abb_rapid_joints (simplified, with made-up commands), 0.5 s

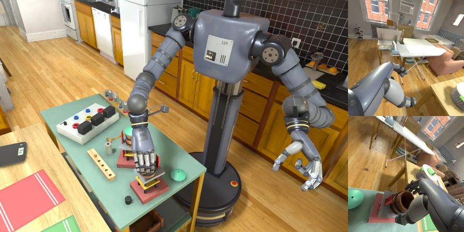R joints 46 9 -43 75 46 -68 -15, 606 20 904, 0 1 -100, 59 81 1, 77, tips 15 1 125, 21 92 126, 4 93 125, -13 93 122, -28 94 107. L joints -7 48 16 128 14 -81 107, 499 461 1056, 71 -15 -68, -21 -98 0, 69, tips 15 -5 125, 23 -89 125, 6 -89 126, -10 -40 66, -21 -39 60. Torso joints 754. Base. Camera 1061 444 1547, -67 -47 -57, -60 80 6
T_ROB_R: MoveAbsJ [45.7,8.7,-43.4,75.0,45.8,-68.4,-14.5], v10, fine, tool0;
T_ROB_R: g_MoveTo 76.9;
T_ROB_R: Set_thumb [14.6,0.6,124.6];
T_ROB_R: Set_index [20.8,92.2,125.7];
T_ROB_R: Set_middle [4.1,92.9,125.5];
T_ROB_R: Set_ring [-12.8,93.1,122.0];
T_ROB_R: Set_little [-27.6,94.5,107.3];
T_ROB_L: MoveAbsJ [-6.7,48.5,16.2,128.3,14.5,-81.2,107.5], v10, fine, tool0;
T_ROB_L: g_MoveTo 69.4;
T_ROB_L: Set_thumb [14.9,-4.5,124.8];
T_ROB_L: Set_index [23.3,-89.0,125.5];
T_ROB_L: Set_middle [6.2,-88.9,125.5];
T_ROB_L: Set_ring [-9.7,-40.5,66.2];
T_ROB_L: Set_little [-21.4,-38.7,59.8];
Set_torso [753.6];
Set_base [0.0,0.0,0.0];

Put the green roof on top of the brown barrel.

T_ROB_R: MoveAbsJ [49.3,9.6,-43.6,78.1,47.6,-72.6,-11.4], v100, fine, tool0;
T_ROB_R: Set_thumb [14.7,0.6,124.6];
T_ROB_R: Set_index [20.7,93.1,125.7];
T_ROB_R: Set_middle [4.1,92.5,125.5];
T_ROB_R: Set_ring [-12.7,93.4,122.0];
T_ROB_R: Set_little [-27.5,94.8,107.3];
T_ROB_L: MoveAbsJ [-6.6,48.5,16.1,128.3,14.5,-81.2,107.5], v10, fine, tool0;
T_ROB_L: g_MoveTo 69.5;
T_ROB_L: Set_thumb [14.8,-4.7,124.8];
T_ROB_L: Set_index [23.2,-89.2,125.5];
T_ROB_L: Set_middle [6.1,-89.1,125.5];
T_ROB_L: Set_little [-21.2,-38.7,59.9];
